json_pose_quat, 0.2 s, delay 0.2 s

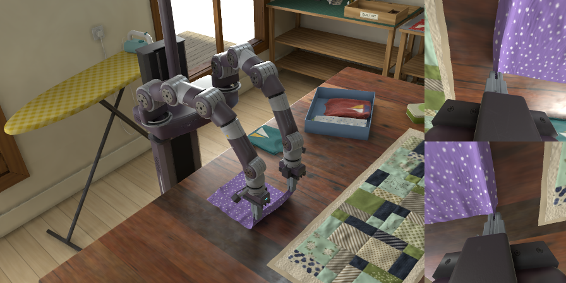R 552 -102 82, 2 1 -100, 100 7 2, 3. L 533 109 78, 1 0 -100, -100 -7 -1, 3. Base. Camera 1403 -884 1214, -67 48 -56, 63 78 -9
{"right": {"position": [0.552, -0.102, 0.082], "rotation": [0.005, 0.681, 0.732, 0.009], "gripper": 0.003}, "left": {"position": [0.533, 0.109, 0.078], "rotation": [0.002, -0.733, 0.680, -0.006], "gripper": 0.003}, "base": [0.000, 0.000, 0.000]}

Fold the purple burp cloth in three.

{"right": {"position": [0.512, -0.104, 0.128], "rotation": [0.003, 0.681, 0.732, 0.006], "gripper": 0.005}, "left": {"position": [0.495, 0.106, 0.126], "rotation": [0.001, -0.733, 0.680, -0.004], "gripper": 0.006}}
